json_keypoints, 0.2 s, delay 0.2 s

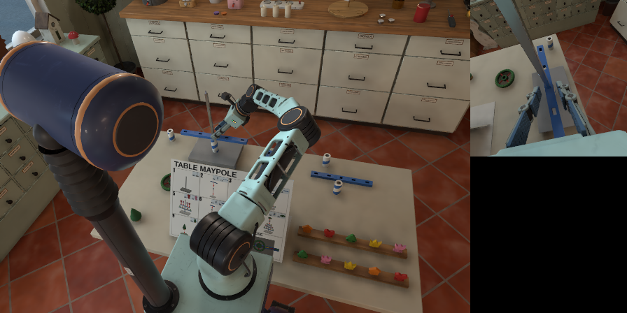R 643 256 142, 1 64 -76, 100 1 1, 40. Base. Camera -292 -184 1065, 64 26 -72, 29 -95 -8
{"arm": {"points": [642.1, 178.7, 234.3, 612.9, 255.8, 142.1, 672.6, 256.1, 142.8]}, "base": [0.0, 0.0, 0.000]}

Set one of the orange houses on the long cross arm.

{"arm": {"points": [642.4, 162.3, 254.9, 612.9, 239.3, 162.7, 672.7, 239.7, 163.3]}}
